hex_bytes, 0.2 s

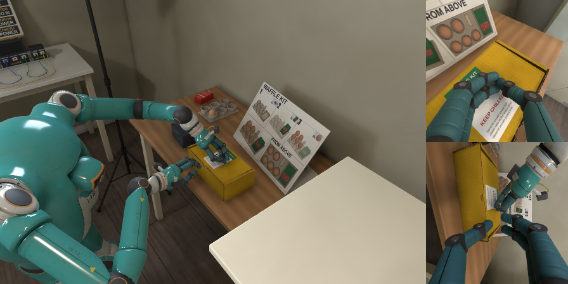R -69 765 802, 67 30 68, 26 -95 17, 13, tips 0 -16 145, 12 15 147, -12 15 146. L 39 804 898, 66 71 -26, -36 0 -93, 0, tips 0 6 145, 12 -5 146, -12 -1 144. Base. Camera 916, 0 62 78, 100 0 0

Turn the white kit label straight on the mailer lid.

800800800800800800E5780080080080080080080080080086F71B86D800800800FFF800800800800800800800800800800800800
